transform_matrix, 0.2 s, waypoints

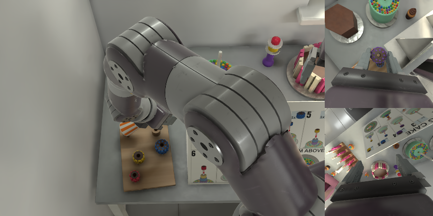R 340 -86 306, 0 0 -100, 55 83 0, 94. L 450 263 144, 25 -43 -86, -87 -50 0, 45. Base. Camera -1 359 1004, 47 -10 -87, -26 -97 -3
right matrix: -0.835 0.551 -0.004 0.340 0.551 0.835 -0.003 -0.086 0.002 -0.005 -1.000 0.306; gripper: 0.094
left matrix: 0.431 -0.866 0.255 0.450 -0.750 -0.501 -0.433 0.263 0.502 -0.004 -0.865 0.144; gripper: 0.045
base: 0.000 0.000 0.000

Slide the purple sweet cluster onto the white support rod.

right matrix: -0.835 0.551 -0.004 0.340 0.551 0.835 -0.002 -0.086 0.003 -0.004 -1.000 0.307
left matrix: 0.428 -0.865 0.260 0.490 -0.747 -0.501 -0.437 0.240 0.508 -0.007 -0.861 0.170; gripper: 0.044
